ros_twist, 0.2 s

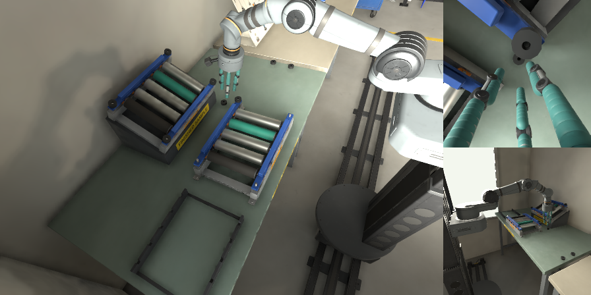R 761 8 91, 15 0 -99, 98 -16 15, 47. Base. Camera 333 738 799, 34 -49 -80, -88 -46 -10

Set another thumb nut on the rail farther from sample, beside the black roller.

twist: {linear: {x: 0.044, y: -0.025, z: -0.124}, angular: {x: -0.11, y: -0.17, z: 0.56}}
gripper: {position: 0.047}
cmd_vel: {linear: {x: 0.000, y: 0.000}, angular: {z: 0.00}}
